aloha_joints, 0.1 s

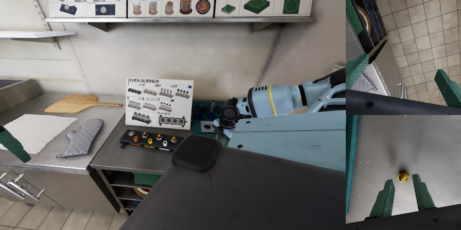R joints 77 121 -92 124 87 -58 -58, 171 -569 42, 0 0 -100, -87 49 0, 31. L joints 143 16 -99 90 -57 91 -108, 431 31 340, 0 0 -100, 0 100 0, 110. Torso joints 471. Base. Head -55 36. Camera 120 -72 537, 46 -66 -59, -82 -57 0
[2.491, 0.278, -1.732, 1.572, -0.990, 1.591, -1.889, 1.00, 1.350, 2.120, -1.608, 2.162, 1.523, -1.010, -1.006, 0.28, 0.471, 0.000, 0.000, 0.000, -0.960, 0.629]

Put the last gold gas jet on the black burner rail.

[2.491, 0.277, -1.733, 1.572, -0.991, 1.591, -1.889, 1.00, 1.349, 2.118, -1.609, 2.161, 1.521, -1.008, -0.986, 0.28, 0.471, 0.000, 0.000, 0.000, -0.958, 0.629]
